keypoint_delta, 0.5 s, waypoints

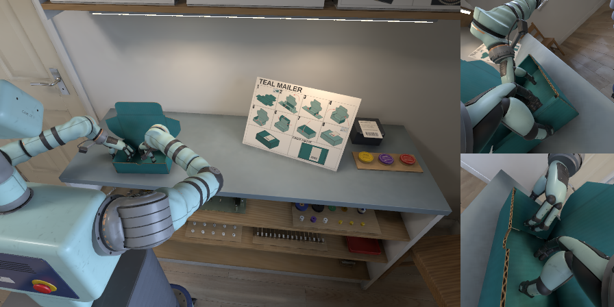R -359 806 776, -1 100 0, -77 -1 64, 51, tips 12 7 104, 18 69 105, 4 73 105. L -457 784 758, 3 100 0, -100 3 -8, 33, tips 13 -12 104, 18 -55 104, 4 -59 105. Base. Camera 820, -1 71 71, 100 1 0

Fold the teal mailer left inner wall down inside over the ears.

R501512501504499495497500501t500500501i500503501m500500500 L503514502501498498491500497t501496499i500501500m500502500 B500500500
